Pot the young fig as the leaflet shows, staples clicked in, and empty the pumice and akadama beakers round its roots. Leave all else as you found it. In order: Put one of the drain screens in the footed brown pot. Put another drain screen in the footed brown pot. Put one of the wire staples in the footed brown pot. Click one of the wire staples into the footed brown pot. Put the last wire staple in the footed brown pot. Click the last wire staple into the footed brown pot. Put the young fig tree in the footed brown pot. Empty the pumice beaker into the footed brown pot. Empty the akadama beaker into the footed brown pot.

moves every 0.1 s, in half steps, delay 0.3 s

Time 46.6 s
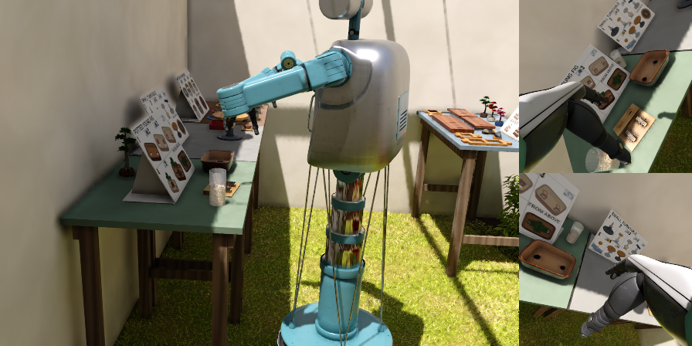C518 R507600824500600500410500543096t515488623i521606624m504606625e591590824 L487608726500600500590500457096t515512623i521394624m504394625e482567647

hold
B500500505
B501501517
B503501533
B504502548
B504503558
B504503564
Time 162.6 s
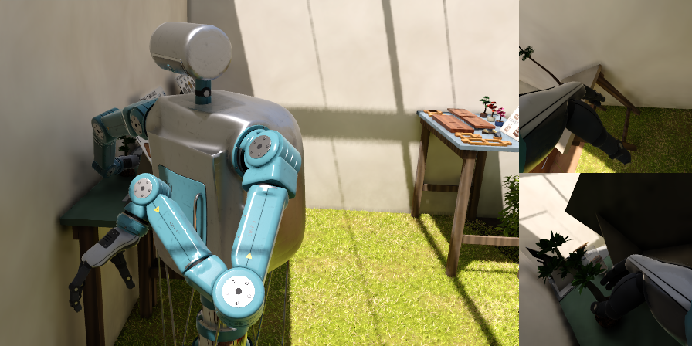C518 R371653761467528590594500535037t515521624i521573626m504573625e383594661 L424639483500600500575500566096t515512623i521394624m504394625e492625458

Rt500504500i500494500m500495500
Rt500504500
Rt500504500i500494500m500495500
Rt500504500i500494500m500495500
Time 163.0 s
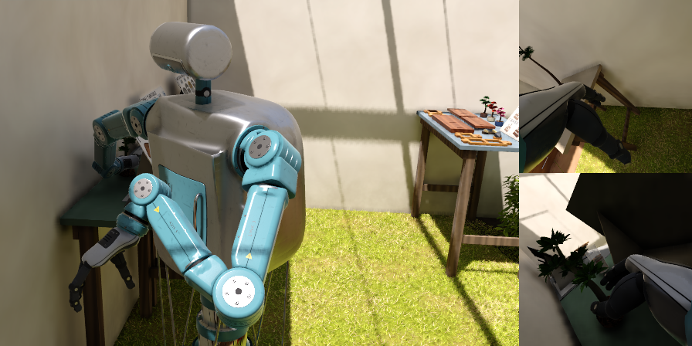C518 R370653762466528590593500536035t516522624i521572626m504572625e384595661 L424639483500600500575500566096t515512623i521394624m504394625e492625458

Rt499504500i500494500m500495500
Rt499504500i500494500m500495500
Rt500504500i500494500m500495500
Rt500504500i500494500m500495500
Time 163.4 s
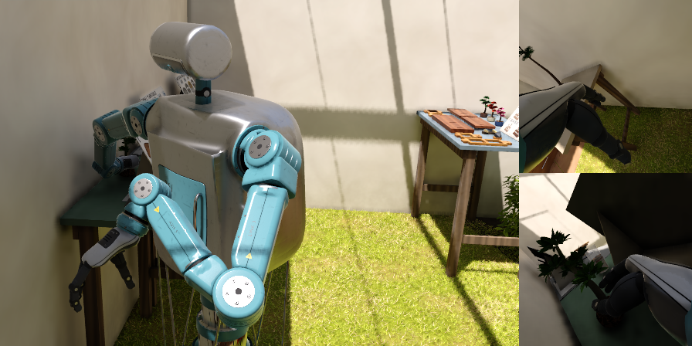C518 R370653762466528590593500536023t516526624i521564626m504565625e384595661 L424639483500600500575500566096t515512623i521394624m504394625e492625458

Rt500504500i500499499m500495500
Rt500505500m500495500
Rt500499500m500495500
Rt500502499i500497499m500499499
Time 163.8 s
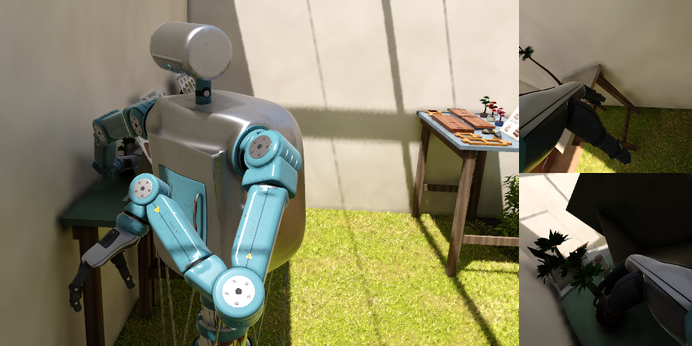C518 R370653762466528590593500536013t515531624i521558626m504559625e384595661 L424639483500600500575500566096t515512623i521394624m504394625e492625458

Rt500507498i500494499m500499498
Rm500500499
hold
Rm500499500
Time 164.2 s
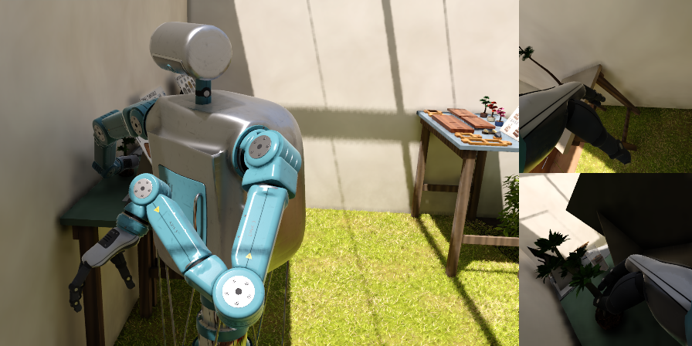C518 R370653762466528590593500536010t515531624i521558625m504556625e384595661 L424639483500600500575500566096t515512623i521394624m504394625e492625458

Ri500498500
Rt500499500i500500501
hold
Rt500496501i500504501m500503501
Rt500492501i500509500m500509501
Rt500489501i500513500m500512501
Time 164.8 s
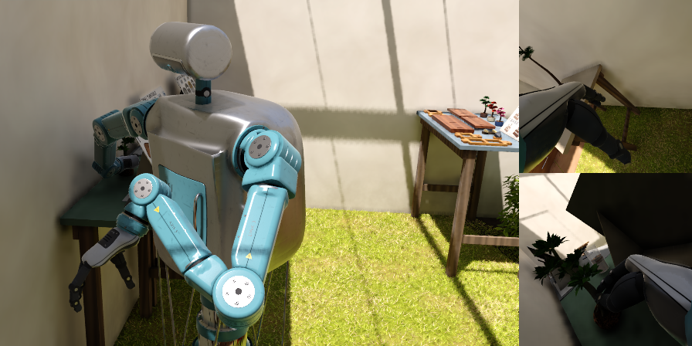C518 R370653762466528590593500536002t515538623i521554625m504555624e384595661 L424639483500600500575500566096t515512623i521394624m504394625e492625458

hold
hold
hold
hold
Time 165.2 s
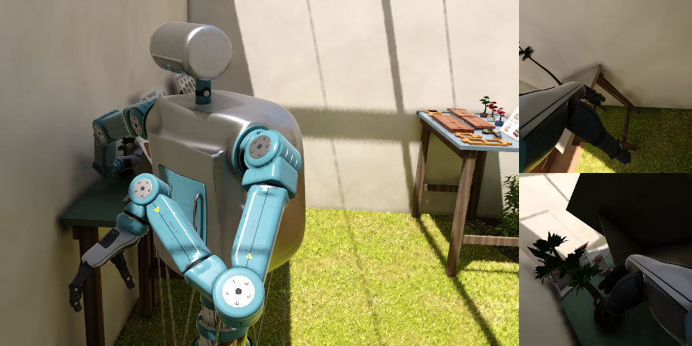C518 R370653762466528590593500536023t515528624i521565625m504566625e384595661 L424639483500600500575500566096t515512623i521394624m504394625e492625458

hold
R498502505
R496504511
R496504511
R496504511
